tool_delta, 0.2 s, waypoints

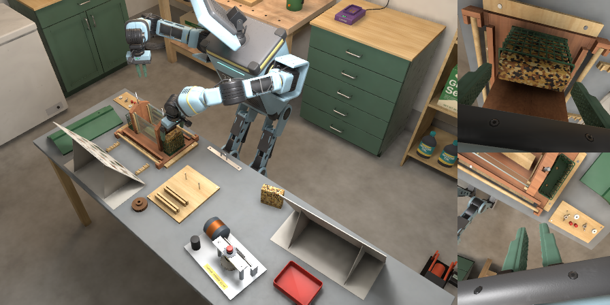R -461 1123 1651, 0 100 0, -100 0 -2, 17. L -311 1299 1414, -18 96 19, -68 2 -73, 110. Base. Camera 1440, -2 72 70, 100 3 0

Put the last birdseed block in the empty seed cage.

R500500500500499499500 L538493449503500512500 B500500500
